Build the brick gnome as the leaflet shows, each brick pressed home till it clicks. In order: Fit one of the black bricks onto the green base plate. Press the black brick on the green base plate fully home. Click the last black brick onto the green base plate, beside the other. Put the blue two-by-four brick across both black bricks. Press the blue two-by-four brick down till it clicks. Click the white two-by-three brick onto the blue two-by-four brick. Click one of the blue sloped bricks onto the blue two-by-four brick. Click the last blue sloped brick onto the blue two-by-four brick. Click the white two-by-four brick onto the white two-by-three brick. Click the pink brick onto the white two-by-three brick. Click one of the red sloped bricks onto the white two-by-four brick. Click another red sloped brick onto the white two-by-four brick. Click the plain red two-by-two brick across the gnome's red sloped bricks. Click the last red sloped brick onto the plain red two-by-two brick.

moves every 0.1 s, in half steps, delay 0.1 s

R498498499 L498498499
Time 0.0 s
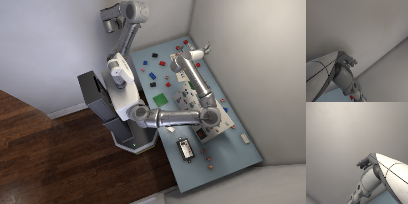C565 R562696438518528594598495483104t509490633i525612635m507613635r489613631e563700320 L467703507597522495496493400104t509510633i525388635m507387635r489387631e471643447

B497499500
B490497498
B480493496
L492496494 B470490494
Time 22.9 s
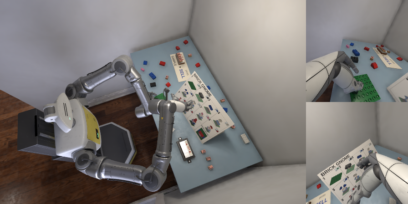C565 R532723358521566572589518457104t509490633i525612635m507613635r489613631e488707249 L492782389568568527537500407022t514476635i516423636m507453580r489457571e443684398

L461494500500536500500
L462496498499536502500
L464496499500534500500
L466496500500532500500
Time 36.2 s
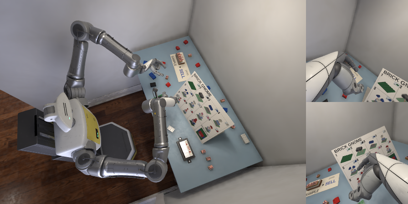C565 R515746378509564576597511479046t512508634i517595636m507547580r489543571e492721261 L507723412577559476470501405027t514479634i516420635m507453580r489457571e392661438

R442576561503476493500t501512499i501488500m500500497r500501497 L506496507
R443576564503476493500t500499500i501500500m500501500r500501500 L501500498500500500500
R443576564503478493500t500497500i500503500m500500501r500500501
R443576564505478493500
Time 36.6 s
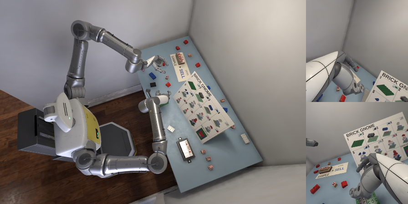C565 R503762392500563578600506496039t512513634i517589636m507547579r489544570e493731270 L509722414577559474468501405027t514479634i516420635m507453580r489457571e392662439

R444578562504478495500
R448574562504478495500
R455566562504480495500
R469552552502486494500
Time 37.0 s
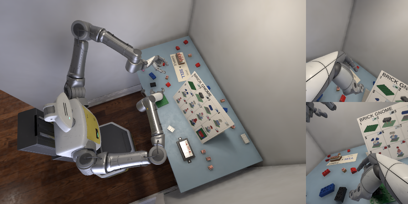C565 R491777405490561579599502511044t512510634i517592636m507547580r489543572e491743280 L509722414577559474468501405027t514479634i516420635m507453580r489457571e392662439

R482536542501492496500
R494518521501496498500
R498504506
hold
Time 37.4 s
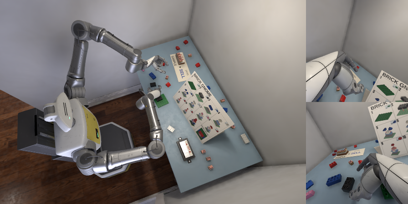C565 R488784413486561578598500517044t512510634i517592636m507547580r489543572e490746285 L509722414577559474468501405027t514479634i516420635m507453580r489457571e392662439

hold
hold
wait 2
L500498494
hold
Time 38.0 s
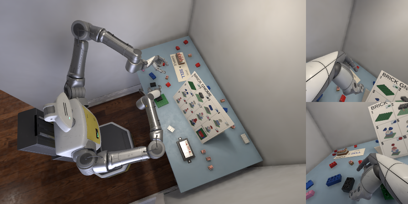C565 R488784413486561578599500517044t512510634i517592636m507547580r489543572e490746285 L509722414577559474468501405027t514479634i516420635m507453580r489457571e392662439

hold
hold
R494510517502500501500
R491522535
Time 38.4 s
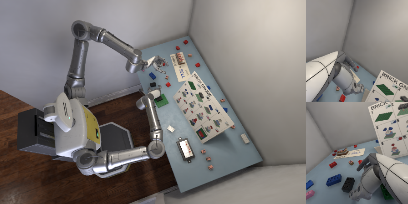C565 R488785414486560579599500517044t512510634i517592636m507547580r489543572e489747286 L510722413577559474468501405027t514479634i516420635m507453580r489457571e392662439

R490528543
R492522538i500499500
R493514525t501503500i500496500
R494508515
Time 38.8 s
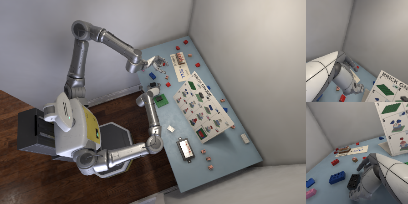C565 R486790422486560579598500517043t512510634i517591636m507547580r489543572e487751294 L510722414577559474468501405027t514479634i516420635m507453580r489457571e392662439

R497504507i500496500
Rt500503500i499495500
hold
Rt501504500i500496500
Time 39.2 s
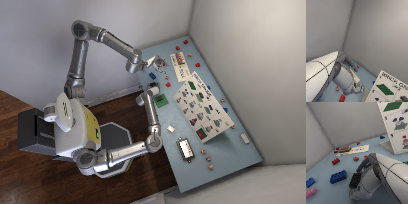C565 R486791423486560579599500517036t513514634i516585636m507547580r489543572e486751295 L510722413577559474468501405027t514479634i516420635m507453580r489457571e392662439

Rt501506500i500494500
Rt501508500i500494500
Rt499499500i500497500
Rt500504499i501492498m500500498r500500498
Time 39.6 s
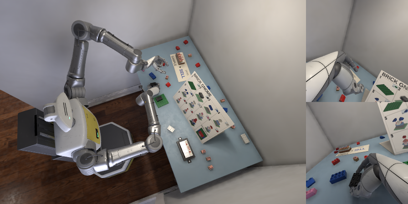C565 R486791423486560579599500517029t513519634i516581636m507547580r489543572e486751295 L510722413577559474468501405027t514479634i516420635m507453580r489457571e392662439

Rt501511498i502485497m500500496r500500497
Rt501517497i502483496r500500497
Rt501516497i502485497m500500497r500500497
Rt501518497i501484497m500500497r500500497
Rt501517497m500500497r500500497
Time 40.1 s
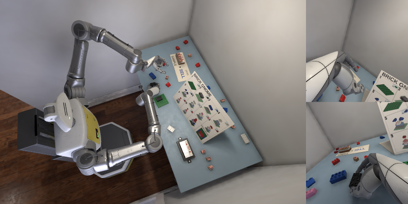C565 R486791423486560579599500517027t513519634i517578635m507547576r489543567e486751295 L510722413577559474468501405027t514479634i516420635m507453580r489457571e392662439

Rt501517497i502483496m500500497r500500497
R499494497t501517497m500500497r500501497
R499478497t501517497m500500497r500501497
R500458494t501517497m500500497r500501497
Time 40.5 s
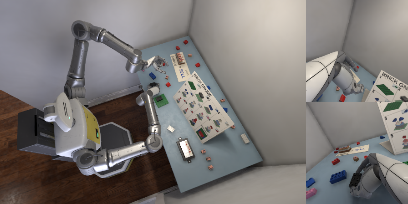C565 R486790423486560579599500517027t513519634i517577635m507547572r489544563e486750295 L510722413577559474468501405027t514479634i516420635m507453580r489457571e392662439

R508446473500496500500t501518497m500501497r500501498
R518448447500490500500t501518497
R529462423499486502500t501518497m500501498r500502499
R534480410499486502500t501518497
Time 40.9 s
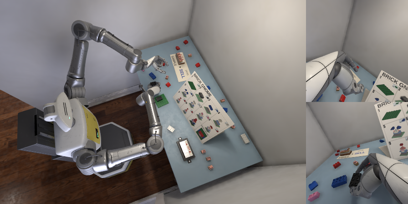C565 R488780416483560578598500521028t513519634i517577635m507548568r489545561e490743284 L510722413577559474468501405027t514479634i516420635m507453580r489457571e392662439

R537490405499486502500t501518497
R537492405499484502500t501518497
R537490405499484502500t501518497
R537490405499484502500t501518497e501450404
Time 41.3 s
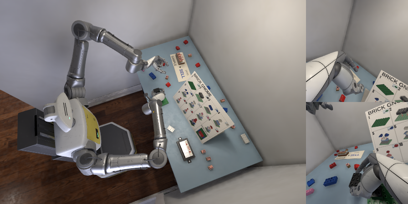C565 R496778398475560576595501530028t513519634i517577635m507548567r489547560e493737264 L510722413577559474468501405027t514479634i516420635m507453580r489457571e392662439

R535496409499486502500t501518497e494446414 Le504502500
R531504420499486502500t501518497
R516516453t502518497
R504530484499494502500t502518497
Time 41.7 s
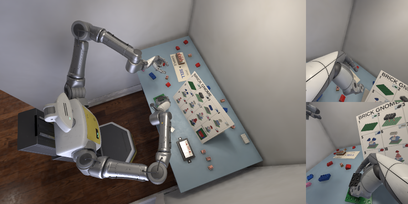C565 R502778381468561573592502539028t513519634i517577635m507548567r489547560e491729250 L510722413577559474468501405027t514479634i516420635m507453580r489457571e392662439

R497524503t502518497
R497510503500498500500 L497498501
hold
hold
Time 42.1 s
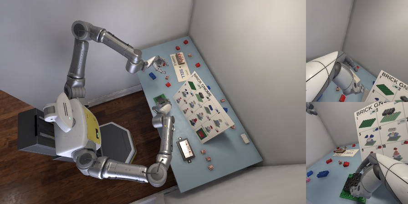C565 R502782381466560572591503541028t513519634i517577635m507548567r489547560e491730250 L510722413577559474468501405027t514479634i516420635m507453580r489457571e392662439

hold
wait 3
R496500500
hold
R497498501
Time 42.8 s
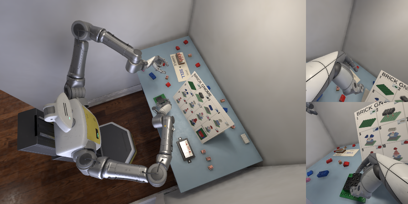C565 R502782381466561572591503541028t513519634i517577635m507548567r489547560e491730250 L510722413577559474468501405027t514479634i516420635m507453580r489457571e392662439

hold
hold
R496502499
R496508499500498500500
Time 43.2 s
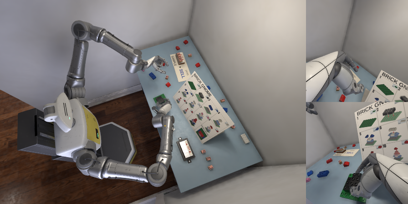C565 R502782381466561572591503541028t513519634i517577635m507548567r489547560e491730251 L510722413577559474468501405027t514479634i516420635m507453580r489457571e392662439

R496518500
R497524501
R497522503
R498514506
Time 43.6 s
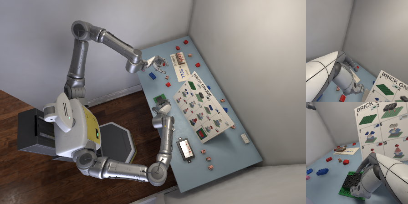C565 R502787381465560572591503542028t513519634i517577635m507548567r489547560e491733251 L510722413577559474468501405027t514479634i516420635m507453580r489457571e392662439

R498508506
R499504504
R497502501
R497502501
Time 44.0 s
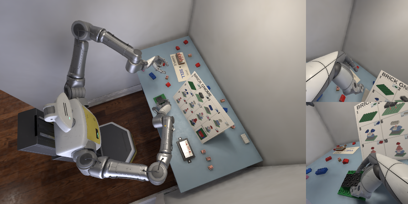C565 R502788382465560572591503542028t513519634i517577635m507548567r489547560e492735252 L510722413577559474468501405027t514479634i516420635m507453580r489457571e392662439

hold
Rt504523496i502479495m500500501
R498502499t505535490i504468489
Rt505537489i504466488
R498504499t506538488i505464487
R498506499t505538488
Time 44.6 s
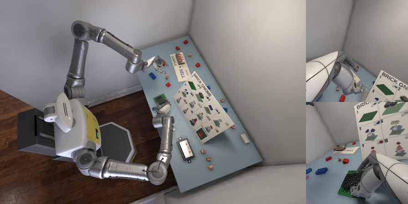C565 R502788382465560572591503542027t514520634i515577635m507548568r489547560e492735253 L509722413577559474468501405027t514479634i516420635m507453580r489457571e392662439

R496508499t505538488m500500499
R498514499t505537488
R498520499t505537488
R499524497t505537489
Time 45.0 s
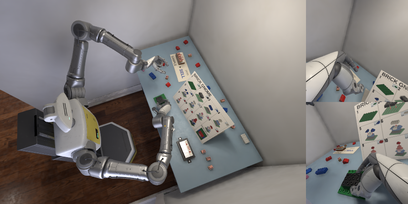C565 R502789383465560572591502542026t514520634i515577635m507548567r489547560e492736253 L509722413577559474468501405027t514479634i516420635m507453580r489457571e392662439

R498522499t505537489
R498520499t504537489
Rt503537489
Rt503537488i505463486
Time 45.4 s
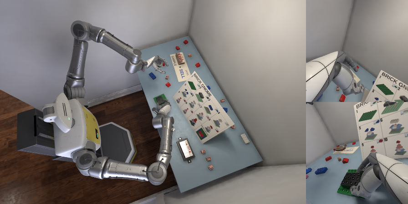C565 R502790382465560572591502542026t514520634i517577635m507548567r489547560e491737252 L509722413577559474468501405027t514479634i516420635m507453580r489457571e392662439

R498518499t502528493i503472491
R497508501t501510498i500490498
R497498501t500499500i498500500
Ri500501500
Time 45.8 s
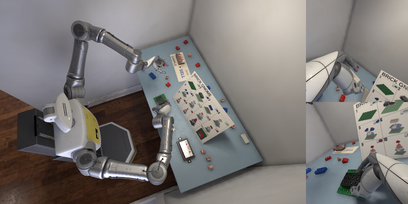C565 R502790382465560572591503542029t513518634i517578635m507548567r489547560e492737252 L510722413577559474468501405027t514479634i516420635m507453580r489457571e392662439

R496498499i500501500
Rt500501500i500501500
R496494499t500499500i500503500
R498476499t499495500i499507500m500499504r500499503
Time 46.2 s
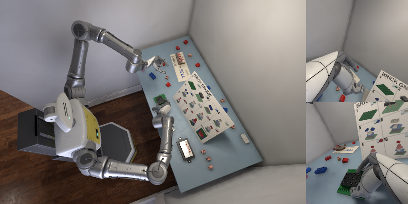C565 R502790382465561572591503542031t513517634i517581635m507548567r489547560e492736252 L510722413577559474468501405027t514479634i516420635m507453580r489457571e392662439

R498456506t499494500i499509500m500499506r500499505
R496444533500496500500t500497500i500506500m500500507r500499506
R493446564499492497500t501504500i500498500m500500509r500498508e507442571
R491460591499488497500t501508500i501493500e505452598
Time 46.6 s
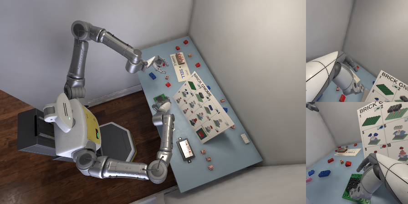C565 R501780389464561571590503544038t513514634i516588635m507547576r489545568e492727259 L510722413577559475468501405027t514479634i516420635m507453580r489457571e392662439

R488476605499486497500t500502500i500499500e500476605
R482490607501488498500i500499500
R476492607503488499500t500508499i500490499m500500499r500500499
R474502606503488499500t500499500i500499500m500500501r500499500
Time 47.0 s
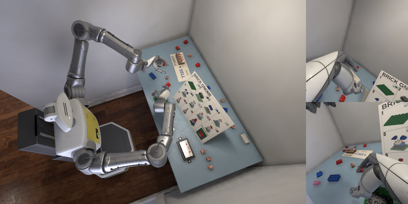C565 R498777410458562566585502553030t513518634i516582635m507547580r489544571e492727279 L510722413577559474468501405027t514479634i516420635m507453580r489457571e392662439

R479510605503488499500t500499500m500500501
R485522601503490499500m500500501r500500501
R489528590503490499500
R485530567
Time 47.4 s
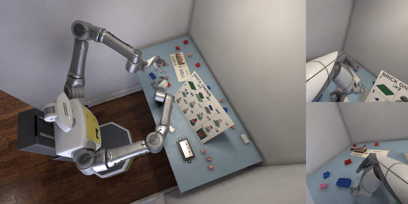C565 R494781431452562562580501560032t513518634i517584635m507547580r489543571e486743298 L510722414577559474468501405027t514479634i516420635m507453580r489457571e392662439

R482528542502498501500
R484516520
hold
R499498497
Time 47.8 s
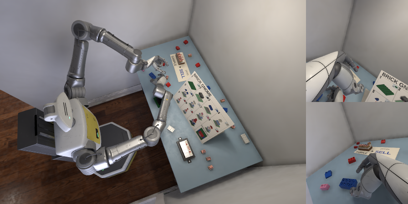C565 R492785437451561562579501561032t513518634i517584635m507547580r489544571e483747305 L509722413577559474468501405027t514479634i516420635m507453580r489457571e392662439

hold
R496500500t500502500i500499500
R484508513503500499500t500501500
R475516527t500505500i500495500m500500499r500500499
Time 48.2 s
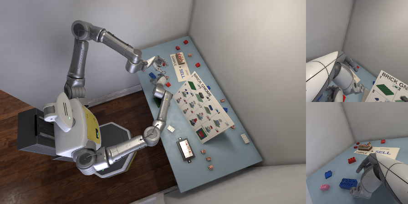C565 R491785438451561563579501561030t513519634i517583635m507547580r489544571e483748306 L510722413577559474468501405027t514479634i516420635m507453580r489457571e392662439

R471522532503500499500t500501500i500499500m500499500r500499500
R474522529t501503500i500497500m500499500r500499500
R479516520t501503500i500496500m500500501r500500501
R487508512m500501500r500501500
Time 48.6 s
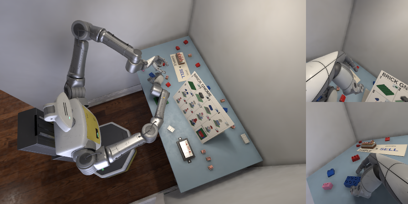C565 R486790445451560563579500561025t514522634i517579635m507547580r489543571e479751312 L509722414577559474468501405027t514479634i516420635m507453580r489457571e392662439

R492502503t500501500i500499500
Rt500506499i500494499m500500498r500500498
Rt500499500i500499500m499500500r500499500
Rt500502500i499498500r500500501
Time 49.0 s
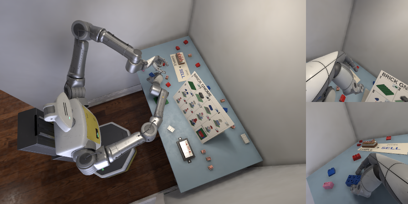C565 R485791445452560563579500561019t515526633i517574635m507547579r489543571e478751312 L510722413577559474468501405027t514479634i516420635m507453580r489457571e392662439

Rt500502501i499497501m500500501r500500501
hold
Rt500504501i500496500
Rt500502500i501495499
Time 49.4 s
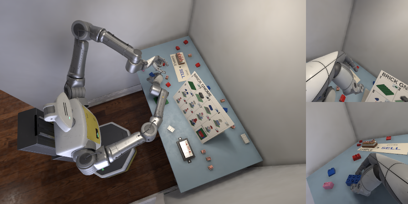C565 R486791445452560563579500561017t515527635i516573636m507547580r489543572e479751312 L510722413577559474468501405027t514479634i516420635m507453580r489457571e392662439

Rt501509498i502489497m500500498r500500498
Rt501514496i502485496m500500496r500500497
Rt501514496i501487496r500500497
Rt501515496i501486496m500500497r500500497
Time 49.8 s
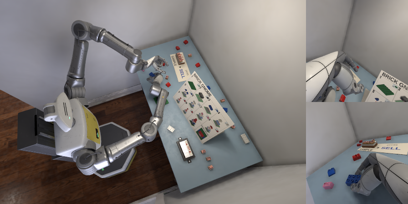C565 R486791445452560563579500561015t515528634i516571635m507547577r489543569e479751312 L510722413577559474468501405027t514479634i516420635m507453580r489457571e392662439

Rt501515496i502485496m500500497r500500497
Rt501516496m500500497r500500497
Rt501516496m500500497r500500497
Rt501515496m500500497r500501497
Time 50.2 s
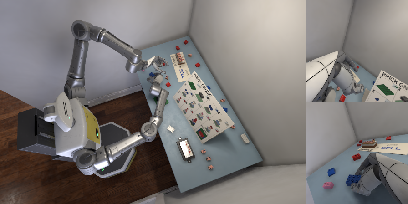C565 R486791445452560563579500561015t515528634i516571635m507547573r489543565e478751312 L510722413577559474468501405027t514479634i516420635m507453580r489457571e392662439

Rt501514497m500500497r500501497
R498496495t501514497m500500497r500501497
Rt501514496i502486496m500501497r500501498
Rt501514497i502487497
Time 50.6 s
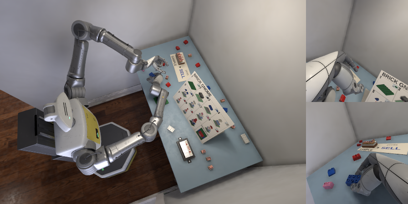C565 R485791445452560563579500561015t515528634i516571635m507548569r489545561e479751312 L510722413577559474468501405027t514479634i516420635m507453580r489457571e392662439

Rt501513497i502488497r500502499
Rt501512497
R499484497t501511497i502488497
R499464497t501510498i501489497
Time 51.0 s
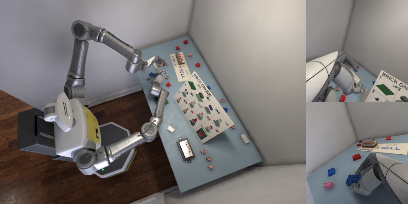C565 R486790445452560563579500561015t515528634i517571636m507548568r489547560e479751312 L510722413577559474468501405027t514479634i516420635m507453580r489457571e392662439

R502448477502502501500t501510498
R510446446500506500500t501512497i501488497
R520456415500508500500
R526472399500510500500t501513497e540418419
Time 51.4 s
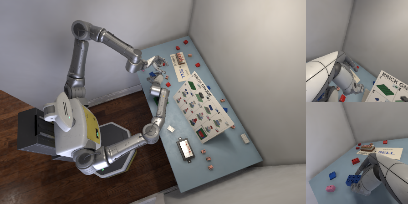C565 R488780436454560565582499558015t515528634i516571636m507548568r489547560e485737303 L510722413577559474468501405027t514479634i516420635m507453580r489457571e392662439

R526486392500510500500t501512497i502488497
R525490390499510502500t501512498
R524494387497510501500t501512498
R522492386497510501500t501512497
